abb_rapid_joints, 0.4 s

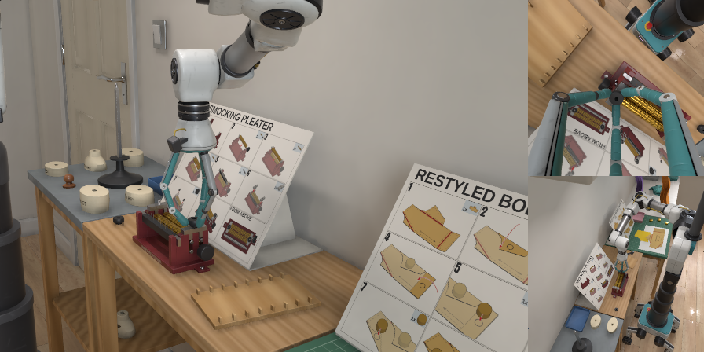R joints 88 27 -114 109 -101 67 160, 377 -27 96, 0 0 -100, -26 97 0, 19, tips 0 -15 199, 14 8 199, -14 8 199. Torso joints 451. Camera 4 -1041 500, 44 85 -28, 89 -45 3
MoveAbsJ [88.0,27.1,-114.3,108.9,-101.0,66.9,159.7], vmax, fine, tool0;
g_MoveTo 19.4;
Set_thumb [0.0,-15.2,198.6];
Set_index [14.3,8.2,199.0];
Set_middle [-14.3,8.4,198.8];
Set_torso [451.2];

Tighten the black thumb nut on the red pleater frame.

MoveAbsJ [87.6,27.2,-113.7,108.9,-101.3,67.4,165.6], vmax, fine, tool0;
g_MoveTo 4.8;
Set_thumb [0.0,-0.2,193.6];
Set_index [-5.7,-2.8,191.0];
Set_middle [4.8,-2.7,190.8];
